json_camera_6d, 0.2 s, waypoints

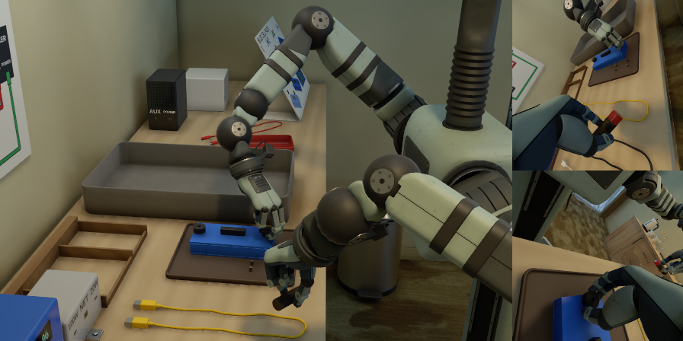R 22 119 1173, -1 91 41, 58 34 -74, 17, tips 12 25 104, 20 55 104, 5 54 104, -8 36 47. L 51 184 872, -1 91 40, 67 30 -67, 5, tips 13 -27 104, 13 -52 105, 5 -38 53, -8 -37 47. Base. Camera 630, 1 -92 -40
{"right": {"position": [0.022, 0.119, 1.173], "rotation": [0.815, -0.228, 0.533, 0.580, 0.339, -0.741], "gripper": 0.017, "thumb": [0.012, 0.025, 0.104], "index": [0.020, 0.055, 0.104], "middle": [0.005, 0.054, 0.104], "ring": [-0.008, 0.036, 0.047]}, "left": {"position": [0.051, 0.184, 0.872], "rotation": [0.740, -0.266, 0.618, 0.673, 0.304, -0.675], "gripper": 0.005, "thumb": [0.013, -0.027, 0.104], "index": [0.013, -0.052, 0.105], "middle": [0.005, -0.038, 0.053], "ring": [-0.008, -0.037, 0.047]}, "base": [0.000, 0.000, 0.000]}

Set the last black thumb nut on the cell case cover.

{"right": {"position": [0.023, 0.122, 1.174], "rotation": [0.985, -0.063, 0.161, 0.173, 0.405, -0.898], "gripper": 0.003, "thumb": [0.015, 0.036, 0.101], "index": [0.019, 0.049, 0.103], "middle": [0.005, 0.050, 0.103], "ring": [-0.008, 0.036, 0.047]}, "left": {"position": [0.051, 0.184, 0.871], "rotation": [0.740, -0.267, 0.618, 0.673, 0.304, -0.674], "gripper": 0.000, "thumb": [0.014, -0.042, 0.099], "index": [0.016, -0.037, 0.099], "middle": [0.005, -0.038, 0.053], "ring": [-0.008, -0.037, 0.047]}, "base": [0.000, 0.000, 0.000]}
